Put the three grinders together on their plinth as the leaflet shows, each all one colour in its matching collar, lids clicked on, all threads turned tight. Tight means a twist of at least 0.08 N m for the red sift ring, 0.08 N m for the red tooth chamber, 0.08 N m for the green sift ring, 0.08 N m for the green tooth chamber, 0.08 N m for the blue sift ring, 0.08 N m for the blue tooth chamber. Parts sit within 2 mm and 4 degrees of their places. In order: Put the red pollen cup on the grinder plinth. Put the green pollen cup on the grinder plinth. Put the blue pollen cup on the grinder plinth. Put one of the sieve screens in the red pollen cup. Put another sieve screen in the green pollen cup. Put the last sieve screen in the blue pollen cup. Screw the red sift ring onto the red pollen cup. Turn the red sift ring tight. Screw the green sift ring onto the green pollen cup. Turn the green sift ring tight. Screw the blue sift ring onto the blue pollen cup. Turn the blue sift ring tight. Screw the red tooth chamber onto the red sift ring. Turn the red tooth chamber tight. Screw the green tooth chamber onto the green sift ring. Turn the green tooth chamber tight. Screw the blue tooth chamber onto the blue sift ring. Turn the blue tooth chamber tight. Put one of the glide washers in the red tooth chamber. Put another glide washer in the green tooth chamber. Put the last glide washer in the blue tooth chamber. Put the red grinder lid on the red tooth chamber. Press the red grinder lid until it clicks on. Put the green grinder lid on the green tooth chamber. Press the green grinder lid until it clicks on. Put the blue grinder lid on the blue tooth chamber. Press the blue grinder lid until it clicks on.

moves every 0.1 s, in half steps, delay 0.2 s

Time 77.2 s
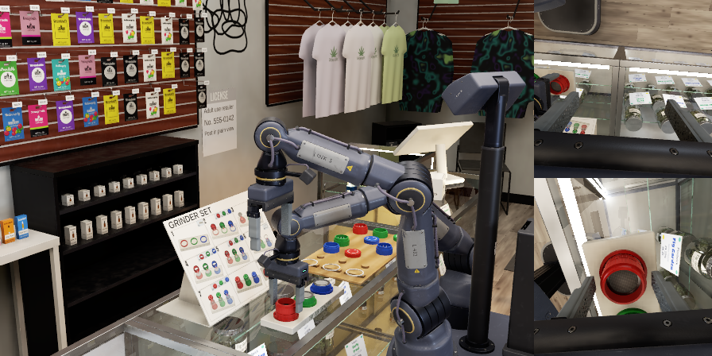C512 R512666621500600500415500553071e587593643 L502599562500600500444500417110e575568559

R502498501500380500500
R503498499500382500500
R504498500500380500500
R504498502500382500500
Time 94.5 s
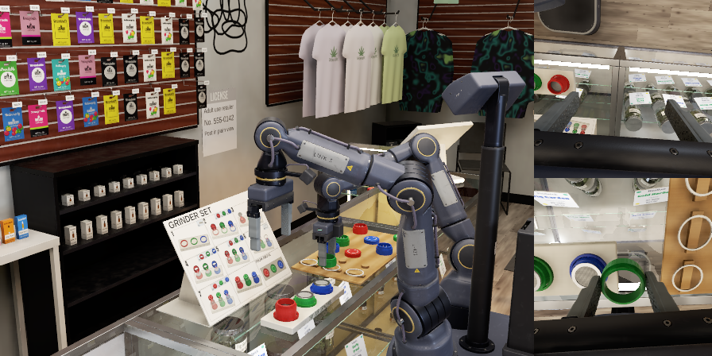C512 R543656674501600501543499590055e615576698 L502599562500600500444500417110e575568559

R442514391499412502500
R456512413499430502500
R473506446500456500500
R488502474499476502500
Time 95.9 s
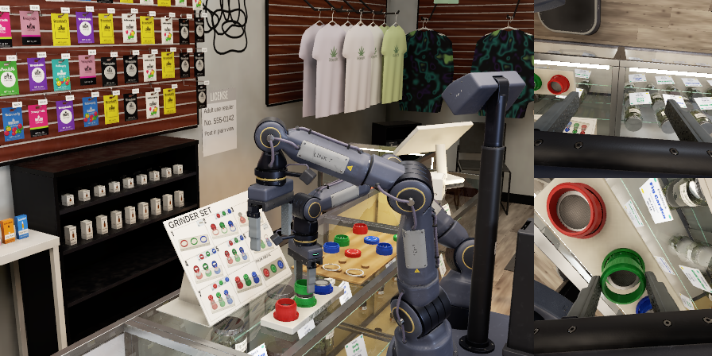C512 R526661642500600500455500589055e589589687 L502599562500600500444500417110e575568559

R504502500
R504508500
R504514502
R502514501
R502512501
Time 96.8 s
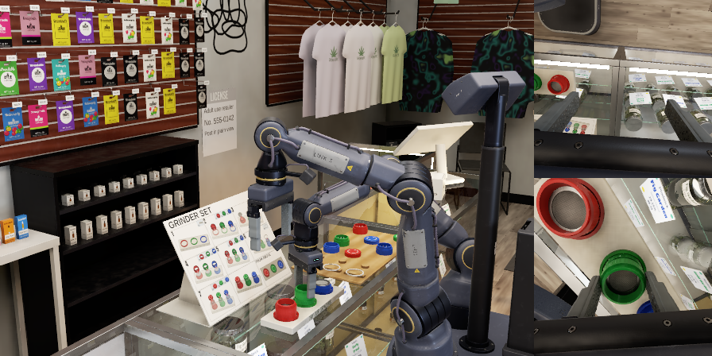C512 R526665642500600500455500589055e589590687 L502599562500600500444500417110e575568559

hold
hold
R502506501500526500500
R502506501500556500500
R502506501500586500500
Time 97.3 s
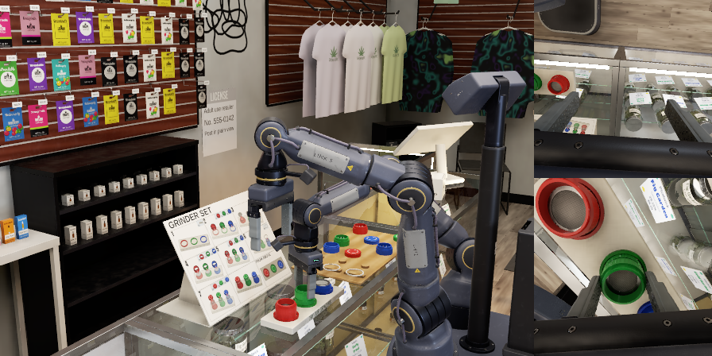C512 R526665642500600500455500589055e588590687 L502599562500600500444500417110e575568559

R504506502500606500500
R504506502500618500500
R504506502500620500500
R504506502500622500500
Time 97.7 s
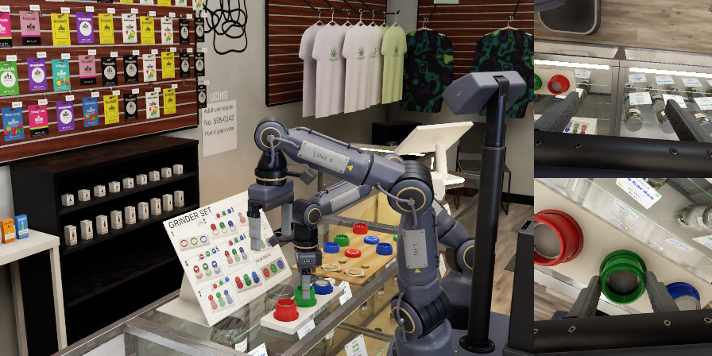C512 R526665642500600500508500600055e590588684 L502599562500600500444500417110e575568559

R504506502500622500500
R504506502500618500500
R504506502500620500500
R504506502500622500500
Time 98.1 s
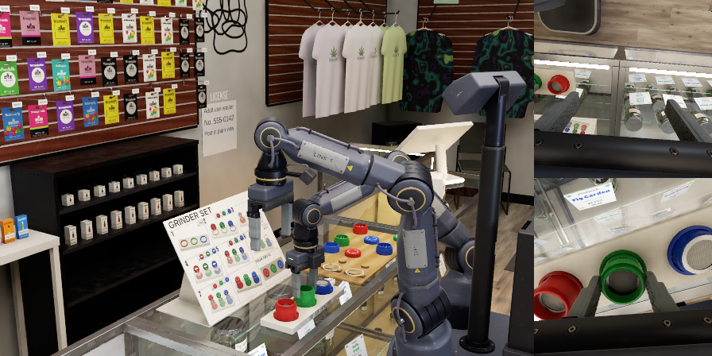C512 R526665642500600500580500560055e592584678 L502599562500600500444500417110e575568559

R504506502500622500500e511488461
R504506502500622500500
R504506500500620500500
R504506500500620500500
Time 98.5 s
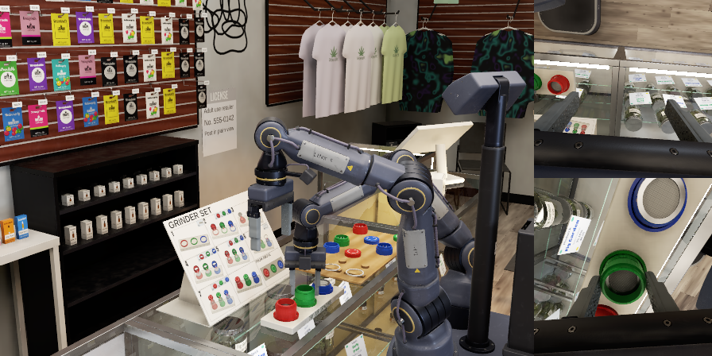C512 R526665642500600500598500480055e594582672 L502599562500600500444500417110e575568559

R504506500500620500500
R504506500500620500500
R504506500500620500500
R503506499500620500500
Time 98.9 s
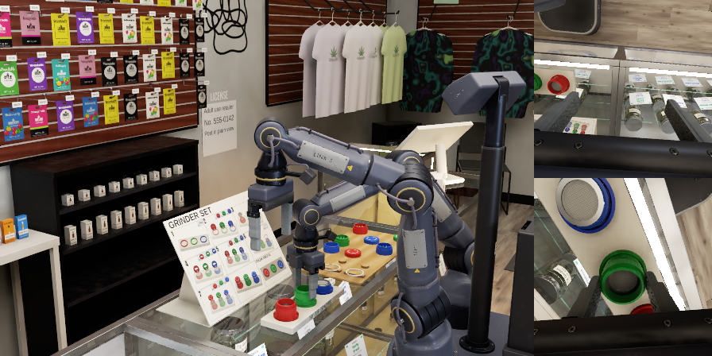C512 R526666642500600500550500413055e596580665 L502599562500600500444500417110e575568559

R503506499500620500500
R503506499500620500500
R503506499500620500500e507502454
R503506499500620500500
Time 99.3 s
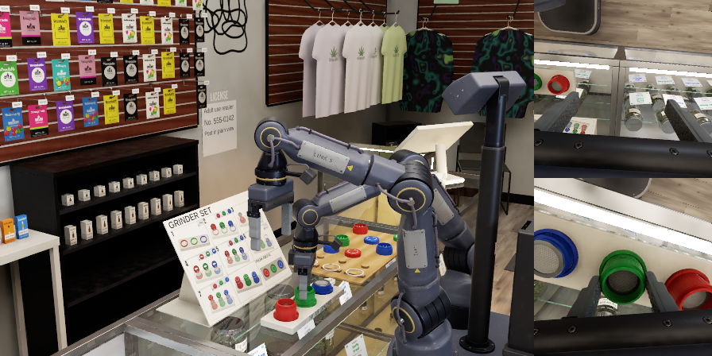C512 R526666642500600500469500405055e598580658 L502599562500600500444500417110e575568559

R503506499500620500500
R502506501500620500500
R502506501500622500500
R502506501500622500500
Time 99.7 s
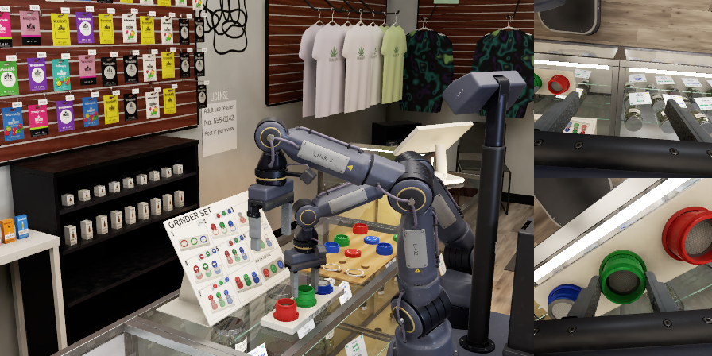C512 R526666642500600500408500460055e599580649 L502599562500600500444500417110e575568559

R502506501500622500500
R502506501500620500500
R502506501500616500500e503518454
R502506501500598500500
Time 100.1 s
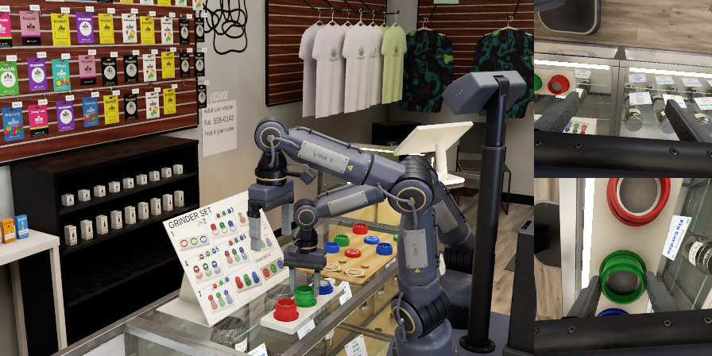C512 R526666642500600500410500543055e600582642 L502599562500600500444500417110e575568559

R502506501502576501500
R502506501500544500500
hold
R502506501500504500500
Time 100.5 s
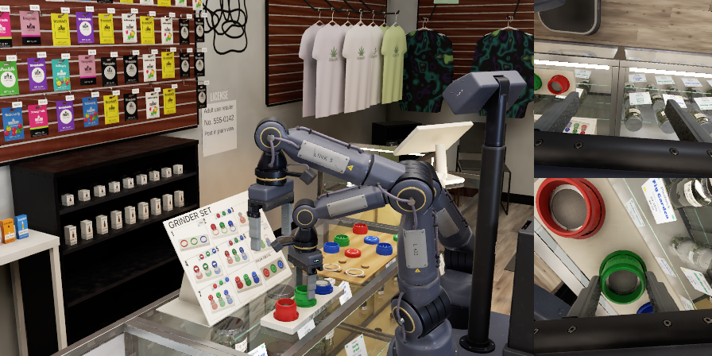C512 R526666642500600500458500591055e601585634 L502599562500600500444500417110e575568559

hold
hold
R502502501500500500516
R504500502
hold
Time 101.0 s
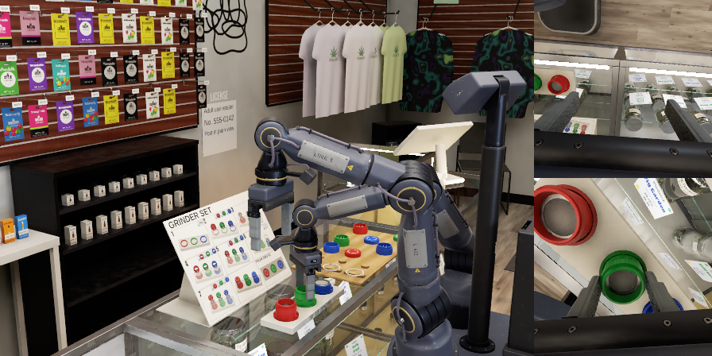C512 R526666642500600500465500594055e601585634 L502599562500600500444500417110e575568559

R502498501499496502500
R503496499499474502500
R504498500500448500500
R504498500500418500500
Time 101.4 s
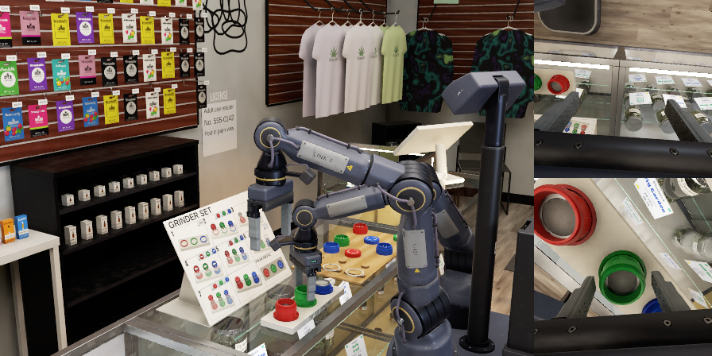C512 R526666642500600500464500593071e601585634 L502599562500600500444500417110e575568559

R503498499500394500500
R502498501500382500500
R502498501500382500500
R504498502500382500500
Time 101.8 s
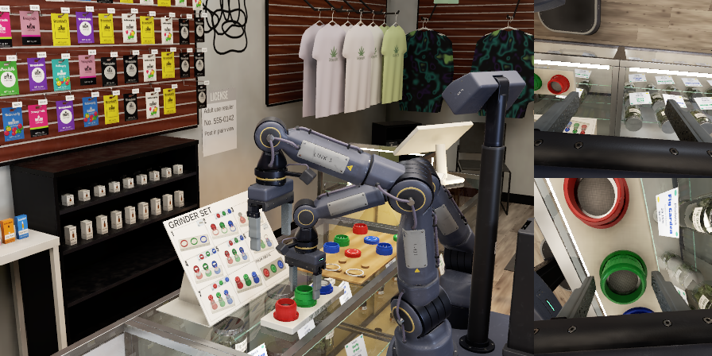C512 R526666642500600500422500562071e601582639 L502599562500600500444500417110e575568559

R504498500499382502500
R504500500499380502500e497494534
R504500500500382500500
R502500501500380500500
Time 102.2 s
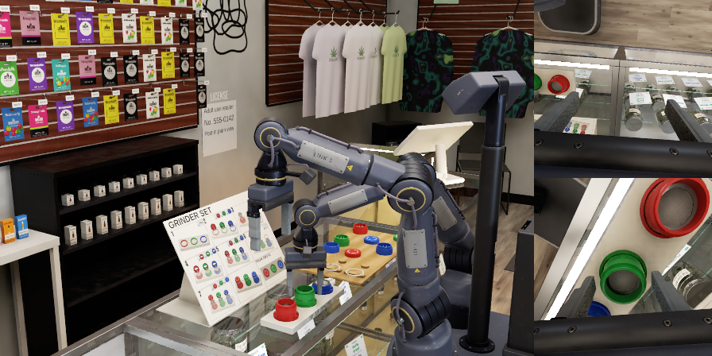C512 R526666642500600500402500482071e600580648 L502599562500600500444500417110e575568559

R502498501500380500500
R504498502500380500500
R504498502500382500500
R504498502500382500500
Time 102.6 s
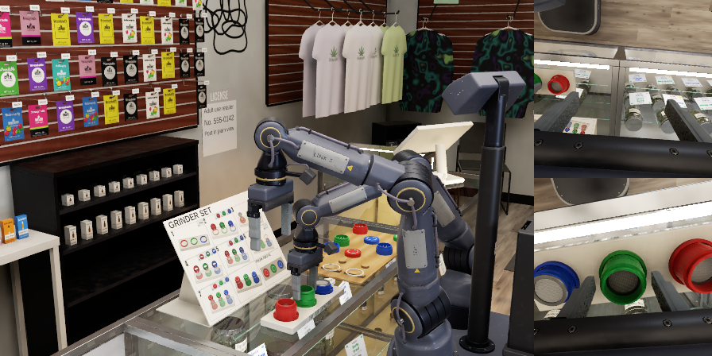C512 R526666642500600500448500415071e598579655 L502599562500600500444500417110e575568559

R502498501500380500500
R503500499500380500500
R502500501500380500500
R504498502500378500500
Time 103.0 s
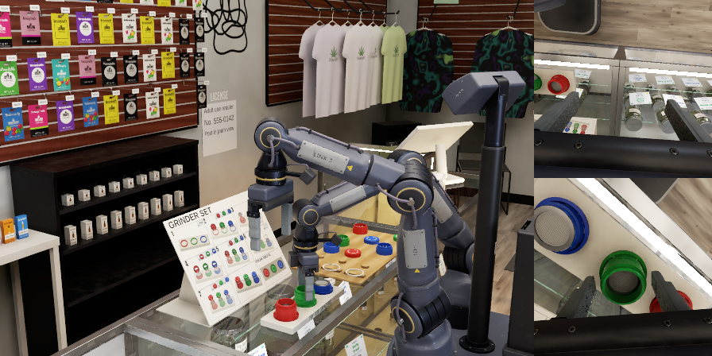C512 R526666642500600500529500404071e597580663 L502599562500600500444500417110e575568559

R504498502500380500500e493506528
R503498499500380500500
R503500499500380500500
R502500501499382502500
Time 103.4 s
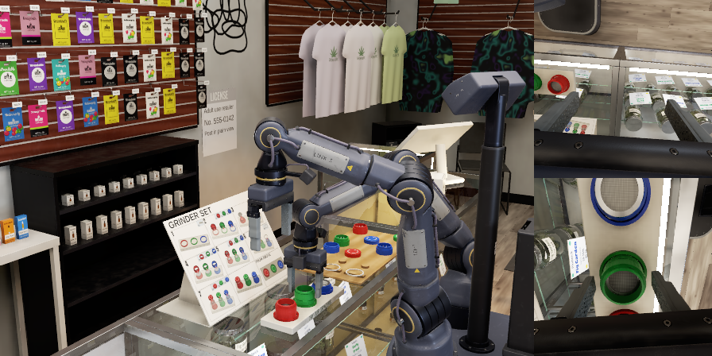C512 R526666642500600500591500459071e595581670 L502599562500600500444500417110e575568559

R504500502500380500500
R504498500500380500500
R503498499500380500500
R502498501500382500500
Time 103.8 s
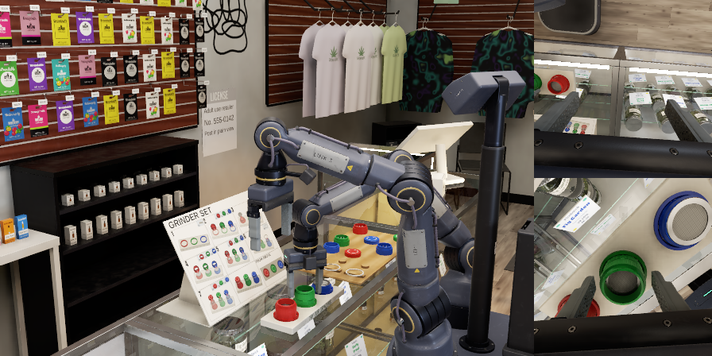C512 R526666642500600500591500541071e593583676 L502599562500600500444500417110e575568559

R502498501500382500500
R502500501500382500500
R503500499500382500500
R503498499499404502500
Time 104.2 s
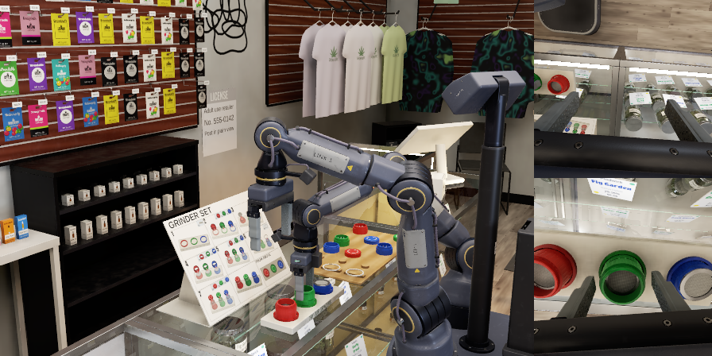C512 R526666642500600500530500595071e590587682 L502599562500600500444500417110e575568559

R504498500500426500500
R504500502500458500500
hold
hold
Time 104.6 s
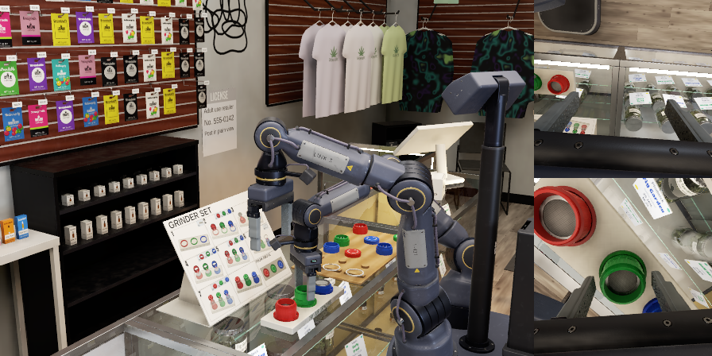C512 R526666642500600500461500592071e588590687 L502599562500600500444500417110e575568559

hold
R503498499500500500460
R503498499500500500460
R502498501500500500460
R504498502500500500460
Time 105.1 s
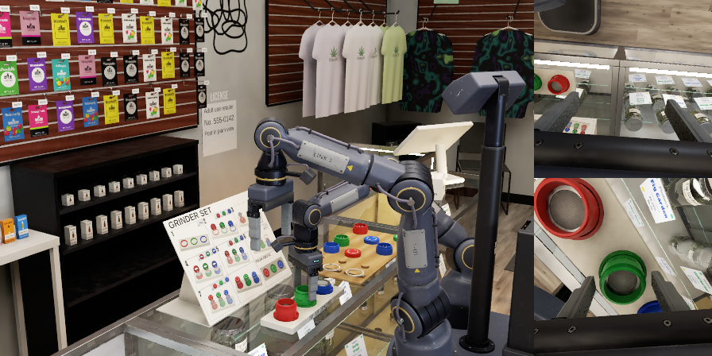C512 R526666642500600500455500589071e588590687 L502599562500600500444500417110e575568559

R504498502500500500490
R504498500500502500490
R503500499500502500490
R502502501
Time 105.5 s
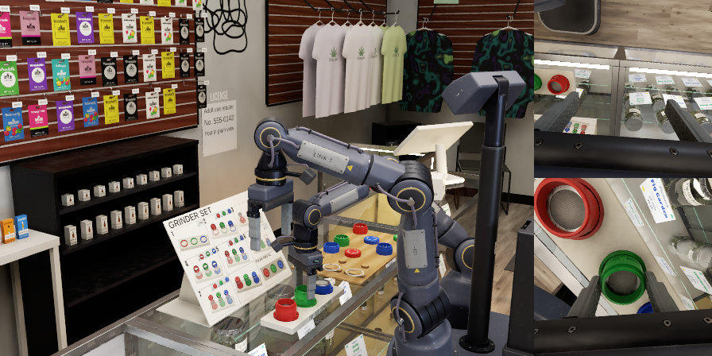C512 R526666642500600500454500589055e588590687 L502599562500600500444500417110e575568559

R502504501500512500500
R502504501499538502500
R502504501499570502500
R502504501500596500500
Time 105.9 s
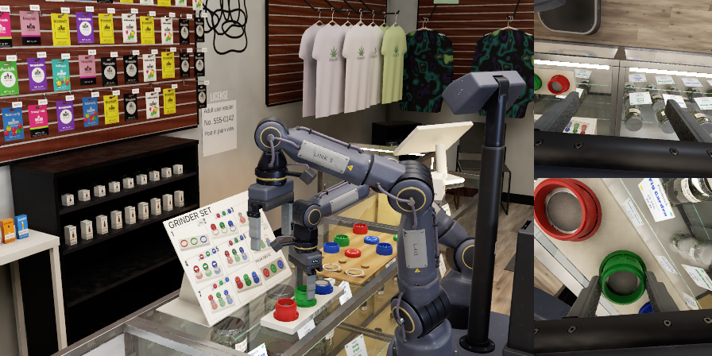C512 R526666642500600500461500592055e588590687 L502599562500600500444500417110e575568559

R502504501500612500500
R502504501500618500500
R502504501500622500500
R502504501500622500500
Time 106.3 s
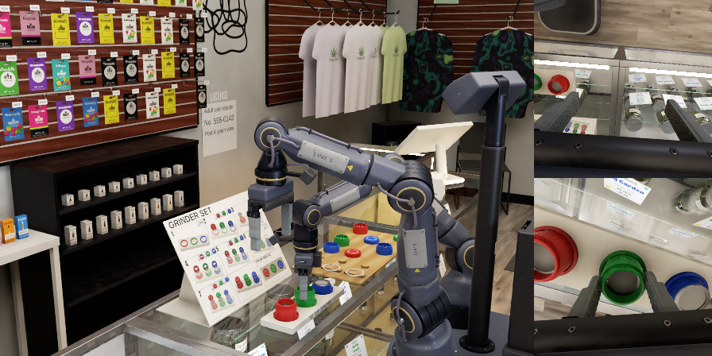C512 R526666642500600500528500596055e590588683 L502599562500600500444500417110e575568559

R503504499499622502500e513482464
R503504499499622502500
R503504499500622500500
R502504501500620500500
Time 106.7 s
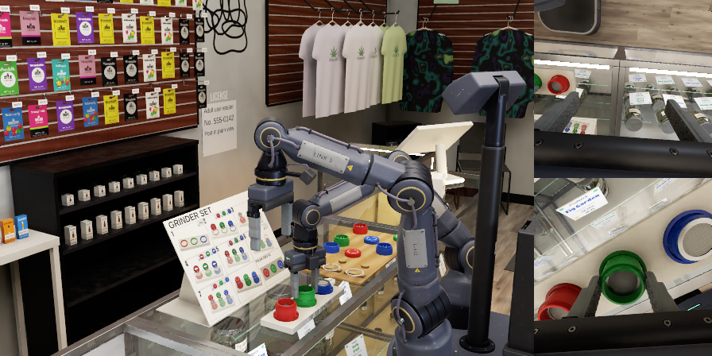C512 R526666642500600500590500543055e592584677 L502599562500600500444500417110e575568559

R502504501499622502500
R502504501499622502500
R502504501500622500500
R503504499500620500500
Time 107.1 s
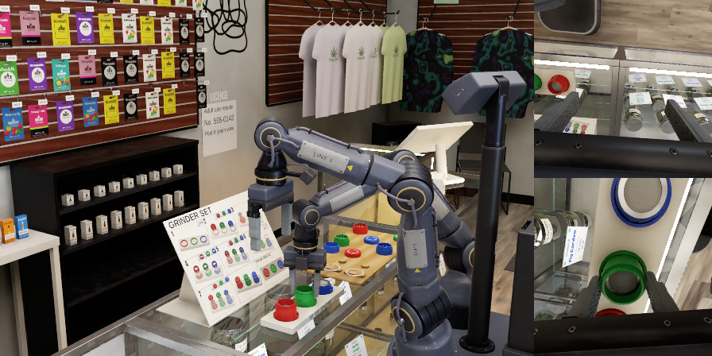C512 R526666642500600500592500460055e594582671 L502599562500600500444500417110e575568559

R503504499502622501500
R502504501500618500500
R502504501500622500500
R502504501500620500500e509500455
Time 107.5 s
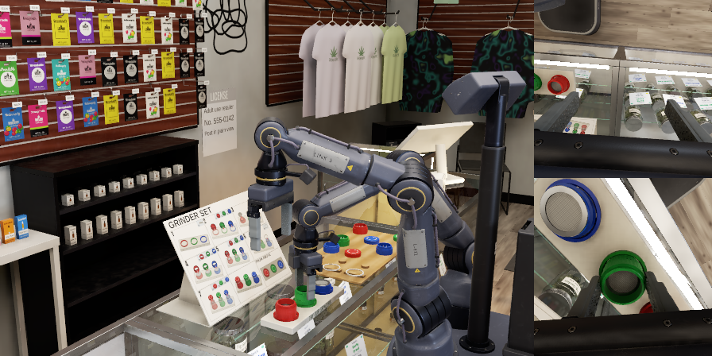C512 R526666642500600500541500409055e596580664 L502599562500600500444500417110e575568559

R502504501500622500500
R502504501500620500500
R504504502500620500500
R504506502500620500500
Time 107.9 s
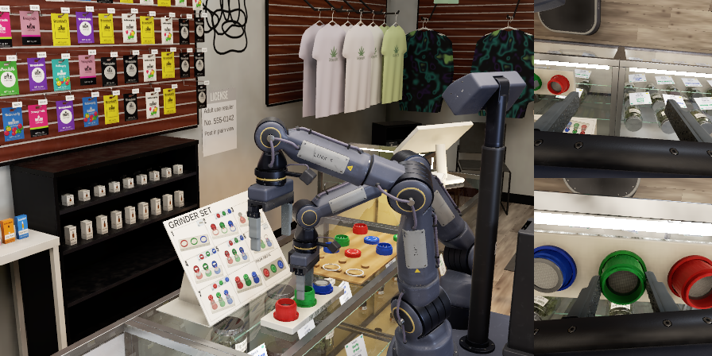C512 R526666642500600500449500414055e598580656 L502599562500600500444500417110e575568559

R504506502500622500500
R504508502500622500500
R504508502500622500500
R504510502501624498500
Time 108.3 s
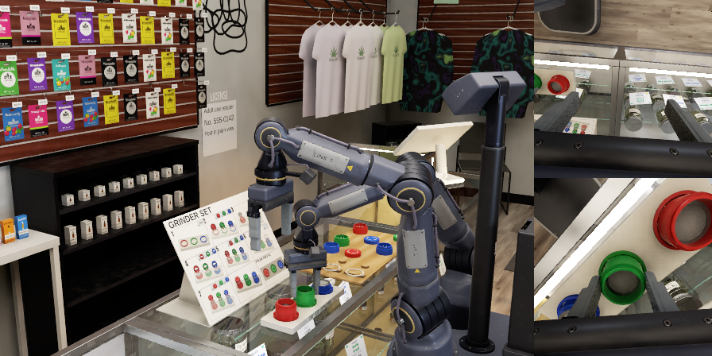C512 R526666642500600500402500480055e600580649 L502599562500600500444500417110e575568559

R504510502501622498500
R504510502500620500500e500520451
R504510502500608500500
R504510502501590498500
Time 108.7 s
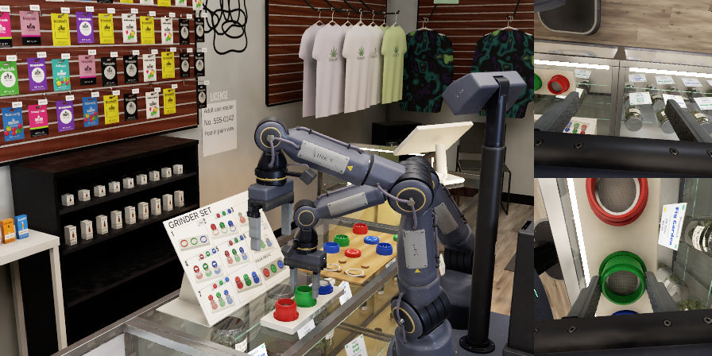C512 R526666642500600500421500561055e600582641 L502599562500600500444500417110e575568559

R504510502501560498500
R504510500500532500500
hold
hold
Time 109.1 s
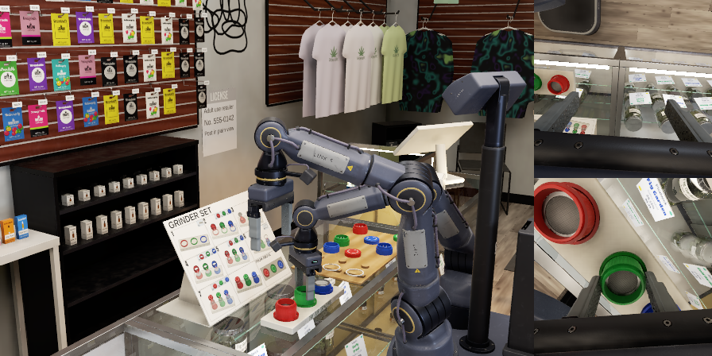C512 R526666642500600500463500593055e601585634 L502599562500600500444500417110e575568559

hold
R504504502501502498513
R504500502
hold
hold
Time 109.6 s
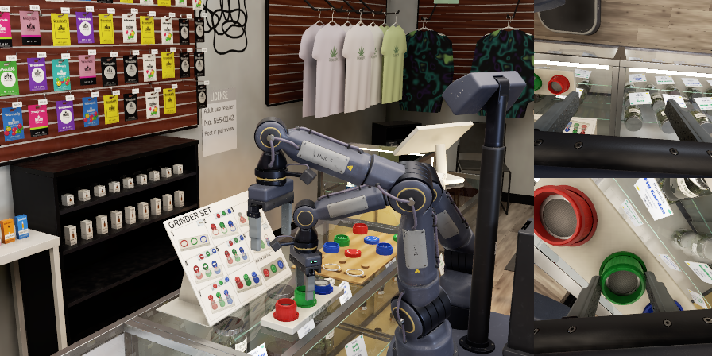C512 R526666642500600500465500594055e601585633 L502599562500600500444500417110e575568559

hold
R504488500
R504478500
R504464502
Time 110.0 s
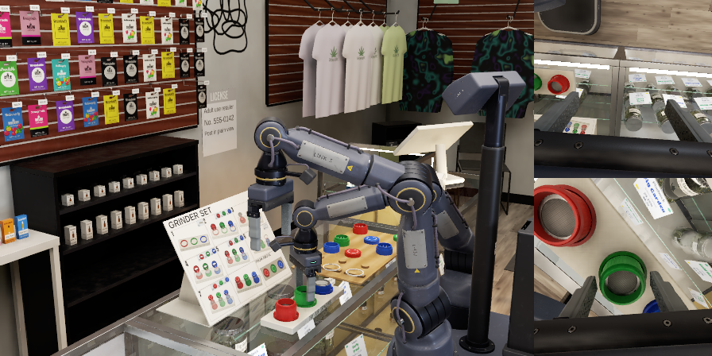C512 R526666642500600500466500594068e601585633 L502599562500600500444500417110e575568559

R503458504
R504466511500494500500
R510484525500484500500
R518494558500462500500
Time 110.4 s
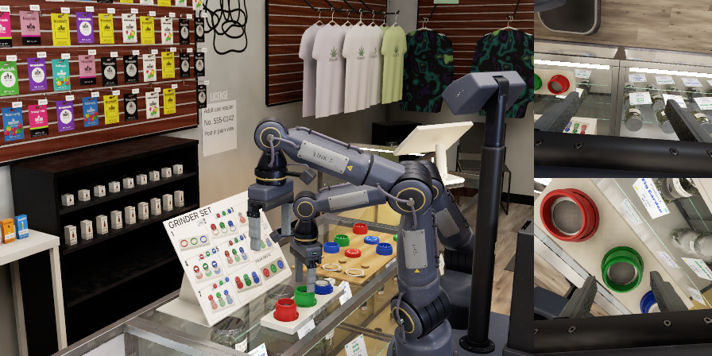C512 R526659642500600500465500594068e602584634 L502599562500600500444500417110e575568559

R530498593500440500500
R537500619498422499500
R540498631500414500500
R540498636500410500500
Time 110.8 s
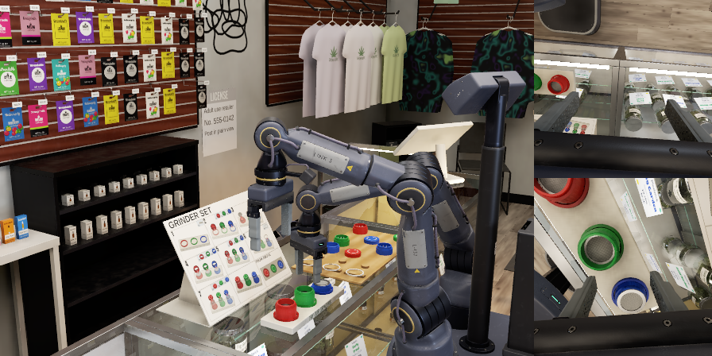C512 R530658656500600500438500578068e604579642 L502599562500600500444500417110e575568559

R541498634500410500500
R542500637500410500500
R541502634500412500500
R541506634500410500500e514498580
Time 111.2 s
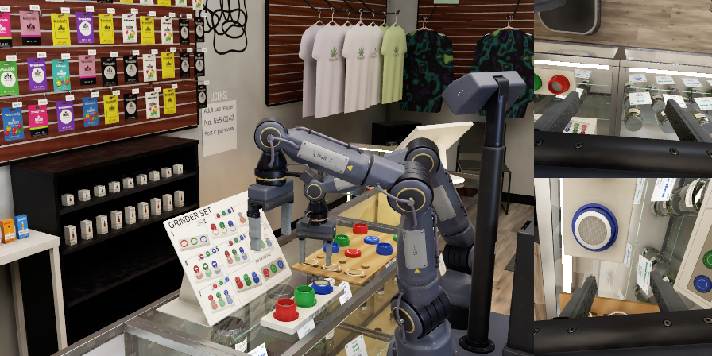C512 R538658684500600500404500526068e608573661 L502599562500600500444500417110e575568559

R541508634502410501500
R539512633502412501500
R540514636500410500500
R542516637500410500500
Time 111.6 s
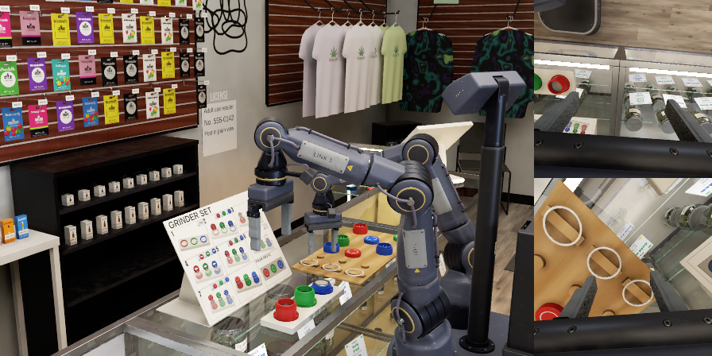C512 R545660712500600500407500464068e611572679 L502599562500600500444500417110e575568559

R540516636502410501500
R537514623502418501500
R534512611502426501500
R524508577500446500500
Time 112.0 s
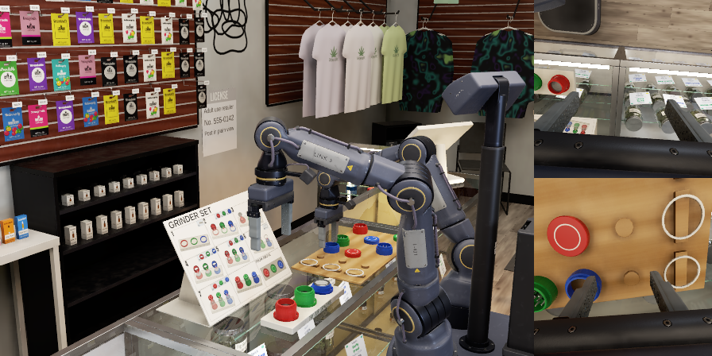C512 R553663739500600500445500416068e613576696 L502599562500600500444500417110e575568559

R514502543500470500500
R506498514502488501500
R503498504502496501500
hold
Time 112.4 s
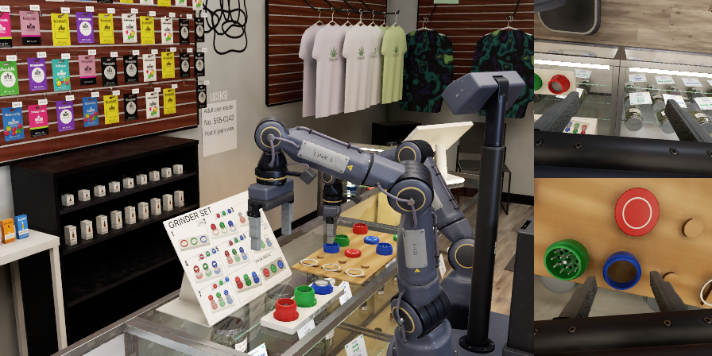C512 R557665754500600499475499403068e614580705 L502599562500600500444500417110e575568559

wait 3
R501500498
R502500496
hold
R501498498
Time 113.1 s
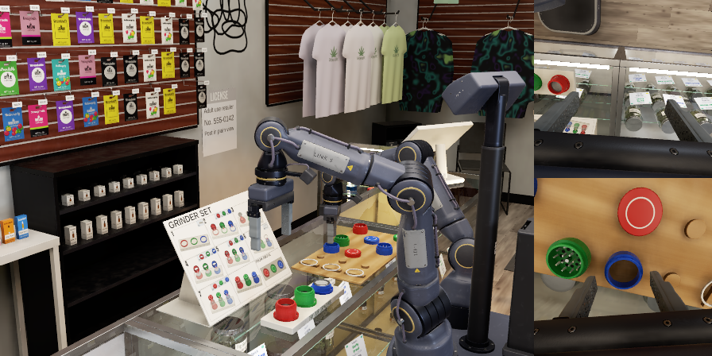C512 R557665754500600500476500403068e614580706 L502599562500600500444500417110e575568559

hold
hold
R503508499
R502520501
R502530501
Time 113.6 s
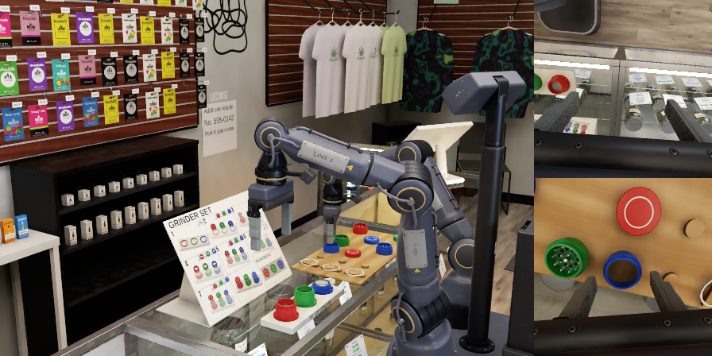C512 R557665753500600500476500403068e614580705 L502599562500600500444500417110e575568559

R502532501
R503528499
R503520499
R501510498
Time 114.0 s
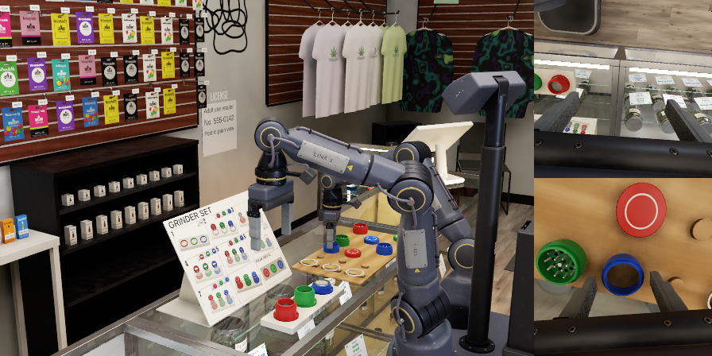C512 R557670754500600500476500403068e612581706 L502599562500600500444500417110e575568559

hold
hold
hold
R503500499500500500460
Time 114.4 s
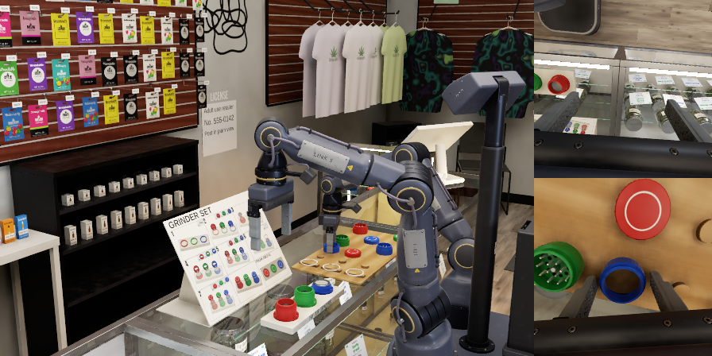C512 R557673753500600500476500403068e612582707 L502599562500600500444500417110e575568559

R503500499500500500460
R503498499500500500460
R502498501
R502498501500500500460
R503498499500500500490
R503496499500500500490
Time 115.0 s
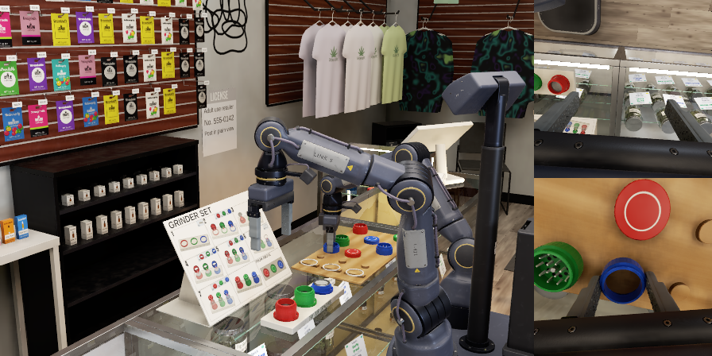C512 R557673753500600500476500403055e612582707 L502599562500600500444500417110e575568559

R501488498500498500490
R501476494500492500500
R496450471500468500500
R494430450500442500500
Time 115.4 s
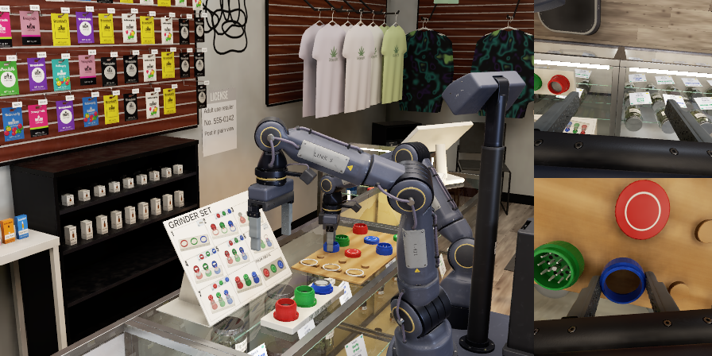C512 R557672753500600500477500403055e612582707 L502599562500600500444500417110e575568559

R489434423500414500500
R485456408500394500500
R483478400500382500500e520480477
R483492400500382500500
